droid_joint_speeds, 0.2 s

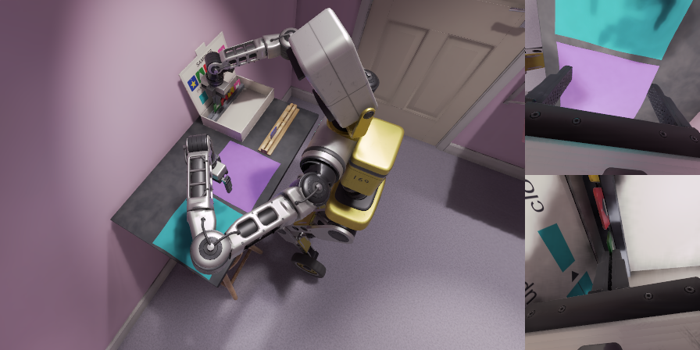R joints 99 14 -107 58 -81 76 -46, 600 -96 85, 16 0 -99, -99 1 -16, 2. L joints 114 66 -103 121 102 -92 -37, 363 262 139, 0 0 -100, 100 -3 0, 110. Torso joints 328. Base. Camera -10 542 933, 26 -41 -87, -88 -47 -4

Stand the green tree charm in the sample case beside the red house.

[-0.08, -0.10, -0.02, -0.17, -0.01, 0.00, -0.07, 0.97, 0.00, 0.00, 0.00, -0.01, 0.00, 0.00, -0.01, 0.00, 0.000, 0.000, 0.000, 0.00]
